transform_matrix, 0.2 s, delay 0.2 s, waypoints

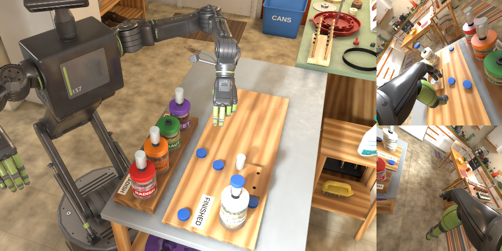R 359 -351 281, 0 0 -100, 100 0 0, 96, tips 15 -12 123, 21 106 124, 4 106 125, -13 107 122, -28 104 102. L 481 262 186, 0 0 -100, -71 70 0, 50, tips 15 -14 124, 24 -79 125, 6 -79 125, -10 -40 66, -21 -39 60. Base. Camera 1112 -414 991, -56 48 -68, 65 76 0
right matrix: 0.000 1.000 -0.001 0.359 1.000 0.000 0.001 -0.351 0.001 -0.001 -1.000 0.281; gripper: 0.096; thumb: 0.015 -0.012 0.123; index: 0.021 0.106 0.124; middle: 0.004 0.106 0.125; ring: -0.013 0.107 0.122; little: -0.028 0.104 0.102
left matrix: -0.700 -0.714 -0.001 0.481 -0.714 0.700 0.004 0.262 -0.002 0.004 -1.000 0.186; gripper: 0.050; thumb: 0.015 -0.014 0.124; index: 0.024 -0.079 0.125; middle: 0.006 -0.079 0.125; ring: -0.010 -0.040 0.066; little: -0.021 -0.039 0.060
base: 0.000 0.000 0.000

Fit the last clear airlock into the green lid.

left matrix: -0.373 -0.928 0.004 0.595 -0.928 0.373 0.003 0.253 -0.004 -0.003 -1.000 0.143; thumb: 0.015 -0.013 0.124; index: 0.024 -0.079 0.126; middle: 0.006 -0.080 0.126; ring: -0.010 -0.041 0.065
